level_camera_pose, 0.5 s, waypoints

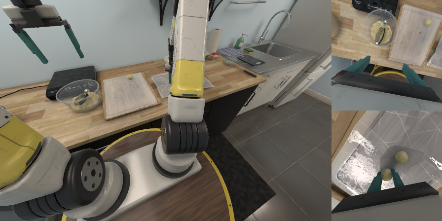R 56 473 734, 2 100 6, 96 0 -27, 32. L -395 173 440, 0 100 0, 91 0 41, 110. Camera 496, 0 73 68, 100 0 0
R514618434502600506596500473032 L401543360500600500591500541110

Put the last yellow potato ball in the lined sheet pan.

R514617433502600506596500473055
